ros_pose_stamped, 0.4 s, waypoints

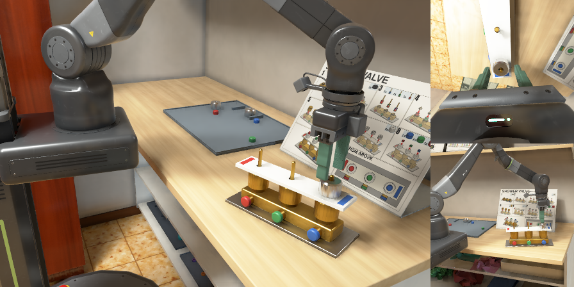R 487 -429 948, 0 0 -100, 90 44 0, 54. Base. Camera 54 -951 1258, 33 86 -38, 94 -34 2
pose: {position: {x: 0.4865, y: -0.4289, z: 0.9482}, orientation: {x: -0.530, y: -0.848, z: -0.001, w: 0.001}}
gripper: {position: 0.0541}
base: {forward: 0.0000, left: 0.0000, turn_left: 0.000}

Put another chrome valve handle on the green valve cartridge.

pose: {position: {x: 0.5159, y: -0.2782, z: 0.9547}, orientation: {x: -0.551, y: -0.835, z: 0.001, w: 0.001}}
base: {forward: 0.0000, left: 0.0001, turn_left: 0.000}
